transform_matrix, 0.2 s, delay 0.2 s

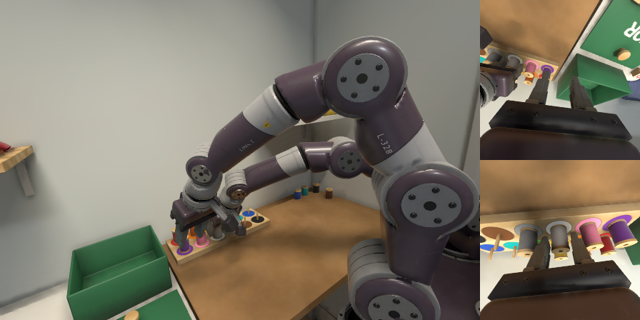R 538 245 851, 56 7 -83, -14 99 -1, 41. L 413 374 942, 46 9 -88, -18 98 1, 41. Base. Camera -58 519 1246, 81 -52 -25, -55 -83 -7
right matrix: -0.819 -0.135 0.557 0.538 -0.115 0.991 0.072 0.245 -0.562 -0.005 -0.827 0.851; gripper: 0.041
left matrix: -0.871 -0.182 0.457 0.413 -0.159 0.983 0.089 0.374 -0.466 0.005 -0.885 0.942; gripper: 0.041
base: 0.000 0.000 0.000

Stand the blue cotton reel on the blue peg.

right matrix: -0.819 -0.135 0.558 0.528 -0.114 0.991 0.072 0.244 -0.563 -0.005 -0.827 0.870
left matrix: -0.871 -0.182 0.457 0.413 -0.159 0.983 0.090 0.374 -0.466 0.006 -0.885 0.942
